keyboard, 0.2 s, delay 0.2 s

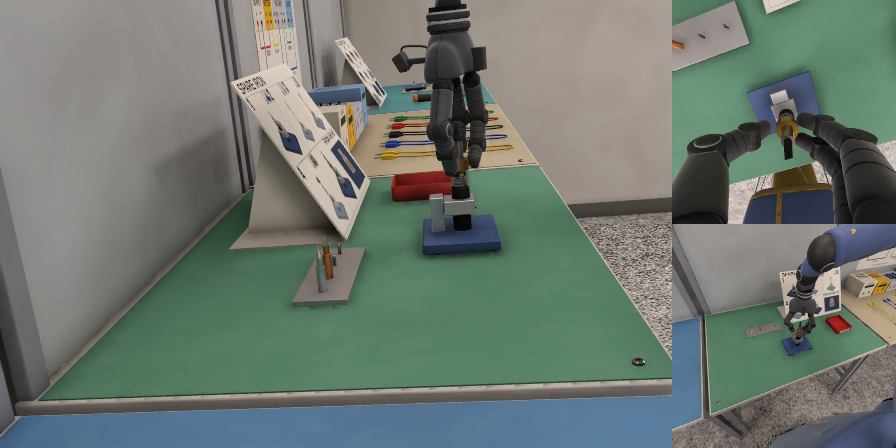R 156 208 1064, 0 100 0, 49 0 87, 31, tips 0 -28 176, 15 26 178, -15 26 178. Base. Camera 337, -3 26 96, 99 11 0

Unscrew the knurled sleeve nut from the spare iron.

> w1 e20
